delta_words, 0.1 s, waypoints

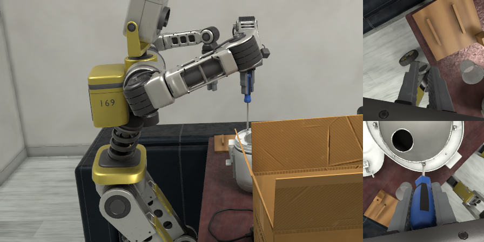R 186 492 1673, -1 100 -2, -67 -2 -74, 24. L 83 574 2014, -1 100 0, 72 0 -70, 15. Base. Camera 817, -2 33 94, 100 7 0

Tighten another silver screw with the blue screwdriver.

R left 7 down 5 near 5 tipaway 2 cw 30 tipright 2 close 24 L right 0
